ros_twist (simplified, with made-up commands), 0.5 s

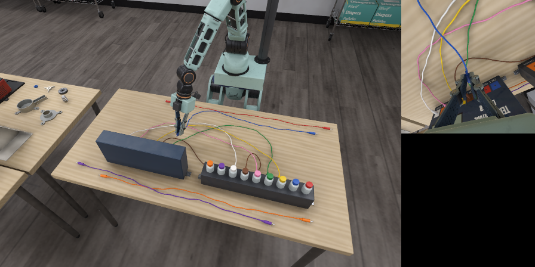R 478 -185 97, 27 -11 -96, 34 94 -1, 11. Base. Camera 1171 133 936, -63 -19 -75, -26 96 -3

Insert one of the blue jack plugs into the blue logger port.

twist: {linear: {x: 0.142, y: 0.080, z: -0.063}, angular: {x: 0.00, y: 0.01, z: 0.60}}
gripper: {position: 0.000}
cmd_vel: {linear: {x: 0.000, y: 0.000}, angular: {z: 0.000}}
